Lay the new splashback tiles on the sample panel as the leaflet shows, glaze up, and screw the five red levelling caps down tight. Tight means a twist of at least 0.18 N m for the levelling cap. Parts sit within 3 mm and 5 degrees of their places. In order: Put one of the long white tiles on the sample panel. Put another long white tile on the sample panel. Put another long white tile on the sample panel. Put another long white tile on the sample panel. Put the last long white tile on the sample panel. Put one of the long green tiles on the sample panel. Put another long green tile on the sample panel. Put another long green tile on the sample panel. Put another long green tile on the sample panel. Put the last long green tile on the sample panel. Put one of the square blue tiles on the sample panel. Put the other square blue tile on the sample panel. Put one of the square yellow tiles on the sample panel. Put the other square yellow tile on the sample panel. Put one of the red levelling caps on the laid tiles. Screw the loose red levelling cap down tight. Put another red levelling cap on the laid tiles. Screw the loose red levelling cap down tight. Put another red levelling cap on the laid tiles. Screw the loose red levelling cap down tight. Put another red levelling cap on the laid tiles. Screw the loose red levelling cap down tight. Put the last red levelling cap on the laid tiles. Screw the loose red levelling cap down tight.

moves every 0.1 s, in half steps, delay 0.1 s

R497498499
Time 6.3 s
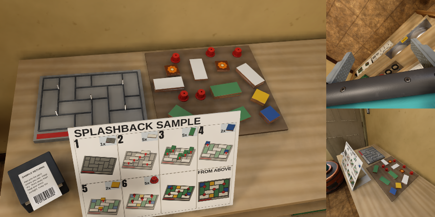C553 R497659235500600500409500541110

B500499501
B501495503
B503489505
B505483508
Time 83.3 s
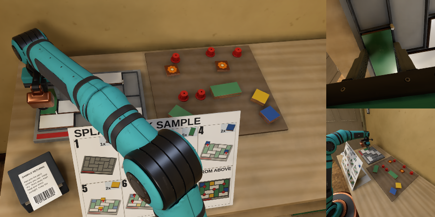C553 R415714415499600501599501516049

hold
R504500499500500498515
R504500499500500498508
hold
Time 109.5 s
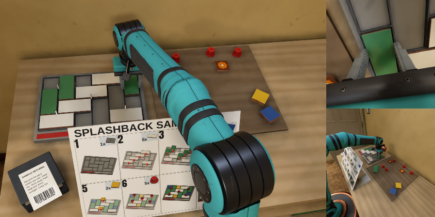C553 R483714432500600500401500485059

hold
hold
R502492500
R502482498
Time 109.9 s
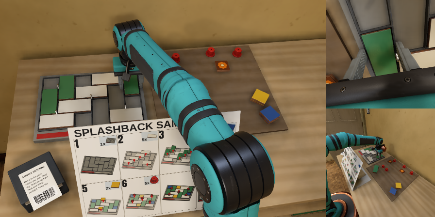C553 R483714432500600500401500485057

R502462498
R505438495500498500500
R527424480500488500500
R561424457500472500500
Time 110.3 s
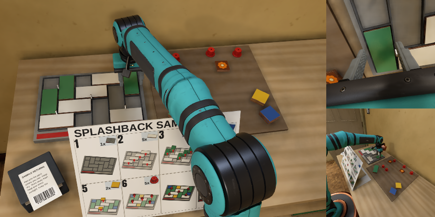C553 R484707431500600500401500483057

R599436432500456500500
R626456414500444500500
R642476404500438500500
R649488398500434500500
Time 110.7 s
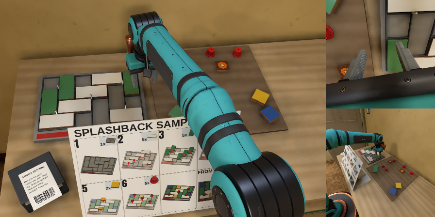C553 R501699420500600500409500459057

R648498398500434500500
R644504400498436499500
R631514409498442499500
R611524423498450499500
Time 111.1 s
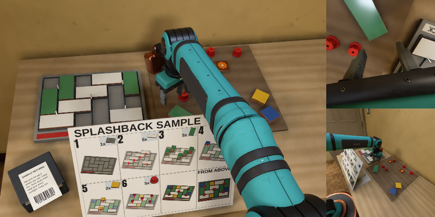C553 R523700405500600500428500430057

R581532442499464499500
R550534463500478500500
R526528479500488500500
R513516490
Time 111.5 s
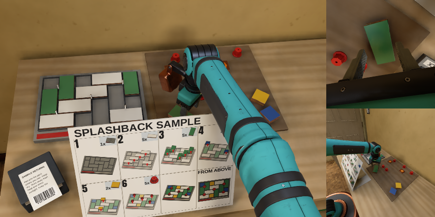C553 R533705398499600500440500420057

hold
hold
hold
R499506498
R499516498
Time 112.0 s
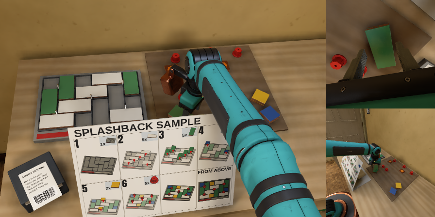C553 R534706397500600500441500419057

R499526498
R499532498
R499532498
R499530498
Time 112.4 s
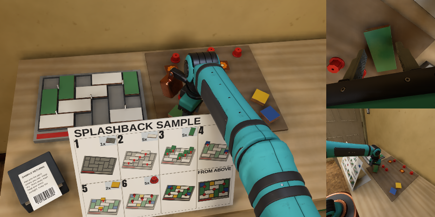C553 R534711397500600500441500419057

R500522497
R500514497
hold
hold
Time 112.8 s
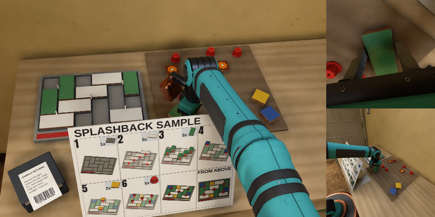C553 R534714397500600500441500419057

hold
R500498500500500500483
hold
hold
hold
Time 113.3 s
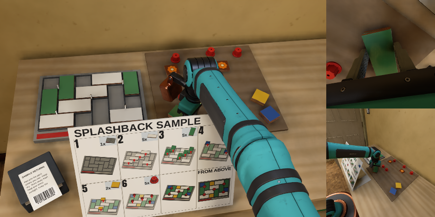C553 R534714397500600500441500419049

R500498497
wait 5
R498498497
hold
hold
R500484497
R500470497
